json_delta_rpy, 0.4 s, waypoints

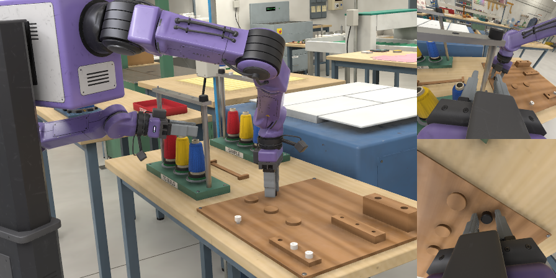R 449 -369 16, 0 0 -100, 95 31 0, 39. L 367 -169 187, 69 -70 -20, -71 -71 0, 38. Base. Camera -784 -1088 534, 77 58 -25, 59 -81 -6

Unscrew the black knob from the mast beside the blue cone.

{"right": {"position": {"x": -10.6, "y": 23.6, "z": 145.5}, "rotation": {"roll": 0.1, "pitch": -0.2, "yaw": -23.2}}, "left": {"position": {"x": -0.3, "y": 0.1, "z": 0.0}}, "base": {"forward": -0.2, "left": 0.0, "turn_left": 0.0}}
